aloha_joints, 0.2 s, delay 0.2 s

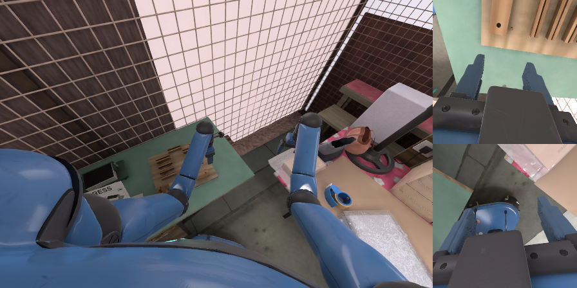R joints 2 33 79 0 -112 -2, 619 -236 225, 0 0 -100, 0 -100 0, 94. L joints -5 18 91 1 -110 133, 534 171 161, -2 -1 -100, 80 61 -2, 60. Torso joints 747. Base. Camera 105 15 903, 57 14 -81, 24 -97 0
[-0.086, 0.308, 1.594, 0.017, -1.916, 2.313, 0.63, 0.035, 0.576, 1.374, 0.000, -1.951, -0.035, 1.00, 0.747, 0.000, 0.000, 0.000]

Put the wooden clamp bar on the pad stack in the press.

[-0.087, 0.311, 1.592, 0.017, -1.917, 2.314, 0.63, 0.035, 0.577, 1.372, 0.000, -1.949, -0.035, 1.00, 0.747, -0.046, 0.045, -0.002]
